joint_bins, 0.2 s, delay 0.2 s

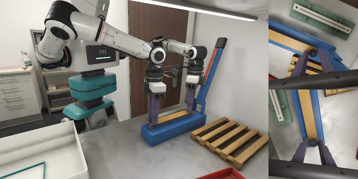R joints 114 12 -125 79 -58 68 6, 516 -70 104, 0 0 -100, 73 -68 0, 36. L joints 101 12 -113 51 -68 81 -138, 608 134 104, 0 -1 -100, -13 99 -1, 36. Torso joints 374. Base. Camera 759 -511 398, -58 75 -31, 79 61 -1

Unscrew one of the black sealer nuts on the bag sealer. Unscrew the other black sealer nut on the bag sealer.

120 132 141 127 115 136 49 41 129 125 124 124 132 128 210 40 128 128 128 128
